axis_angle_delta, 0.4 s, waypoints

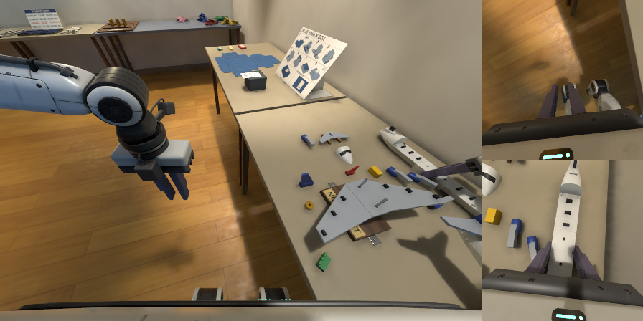R 489 -680 21, 41 11 -91, 26 -97 0, 55. L 356 161 109, 0 0 -100, -2 -100 0, 25. Base. Head 0 49. Camera 148 0 475, 66 0 -75, 0 -100 0

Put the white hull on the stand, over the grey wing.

right position: -0.8 2.0 15.4; rotation: -0.43 0.15 0.89 10.6; gripper: 4.6
base: 0.0 0.0 0.0
head: -0.1 0.0
